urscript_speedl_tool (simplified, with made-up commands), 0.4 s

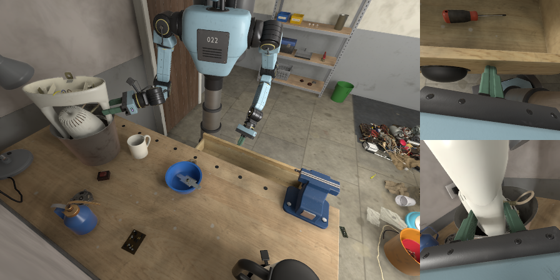R -411 473 655, -95 14 -27, -28 -1 96, 49. L 206 800 776, -41 74 -53, -79 0 61, 0. Camera 882, 3 70 72, 100 -5 0

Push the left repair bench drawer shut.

right: speedl(in_tool([0.006, 0.104, 0.049, 0.64, 0.01, -0.09]), a=5)
right: rq_move(165)
left: speedl(in_tool([0.086, -0.020, 0.086, 0.00, 0.39, 0.00]), a=5)
left: rq_move(255)
